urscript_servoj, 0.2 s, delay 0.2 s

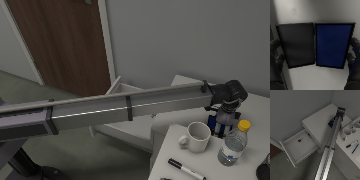R joints -33 249 276 0 -90 -62, 898 539 626, 0 -1 -100, -8 100 -1, 126, tips 18 -78 144, 18 78 144, -18 78 144, -18 -78 144. Torso joints 542. Camera 811 -128 1485, -31 63 -71, 91 41 -4
servoj([-0.5683, 0.249, 0.276, -0.0070, -1.5722, -1.0777])
rq_move(0)
set_thumb([0.018, -0.078, 0.144])
set_index([0.018, 0.078, 0.144])
set_middle([-0.018, 0.078, 0.144])
set_ring([-0.018, -0.078, 0.144])
set_torso([0.542])

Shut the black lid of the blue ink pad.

servoj([-0.6102, 0.262, 0.288, -0.1659, -1.6700, -1.0442])
set_thumb([0.018, -0.077, 0.144])
set_index([0.018, 0.076, 0.145])
set_middle([-0.018, 0.076, 0.145])
set_ring([-0.018, -0.075, 0.145])
